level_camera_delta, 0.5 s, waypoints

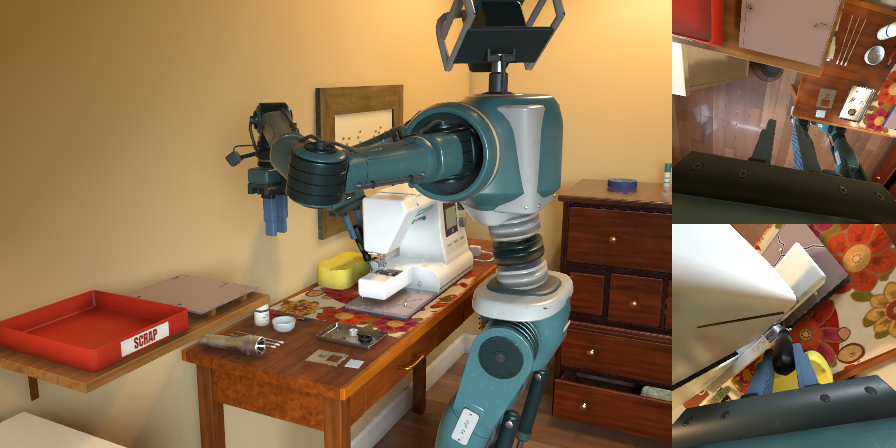R 56 437 1909, 34 94 -1, -81 29 -51, 25. L -120 284 1293, 0 100 0, 51 0 86, 23. Base. Camera 1382, 0 21 98, 100 2 0

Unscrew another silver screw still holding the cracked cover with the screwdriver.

R500502500457381501475 L500500500500499500500 B500500501
